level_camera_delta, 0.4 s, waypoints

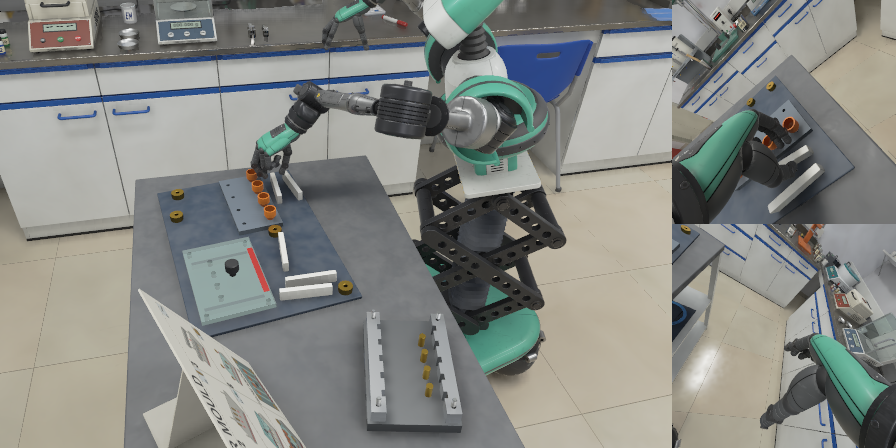R 47 638 1676, 0 100 0, -100 0 2, 96, tips 15 -12 123, 21 106 124, 4 106 125, -13 107 122, -28 104 102. L -135 788 1226, 0 100 0, 97 0 25, 27, tips 15 -26 124, 24 -67 125, 7 -68 126, -10 -40 66, -21 -39 60. Base. Camera 844, 2 61 79, 100 -3 0

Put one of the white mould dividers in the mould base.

R500500500 L501515501500499500490t500495500i500505500m500505499r500500500l500500500
